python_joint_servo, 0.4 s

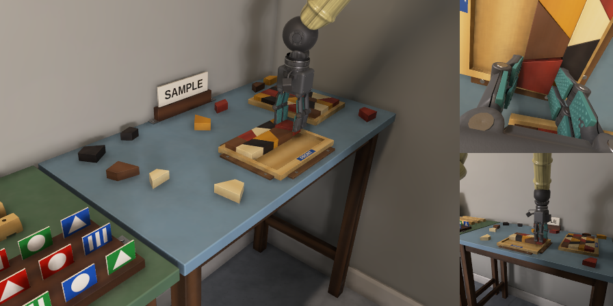R joints 155 25 -15 117 -28 -34 -69, 596 -478 46, 0 -1 -100, 92 -39 0, 49. Torso joints 476. Camera 440 600 530, 25 -84 -48, -95 -31 4
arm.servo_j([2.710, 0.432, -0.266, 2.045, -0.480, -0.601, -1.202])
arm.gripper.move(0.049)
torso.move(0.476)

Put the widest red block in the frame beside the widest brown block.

arm.servo_j([2.710, 0.433, -0.265, 2.041, -0.480, -0.604, -1.203])
arm.gripper.move(0.064)
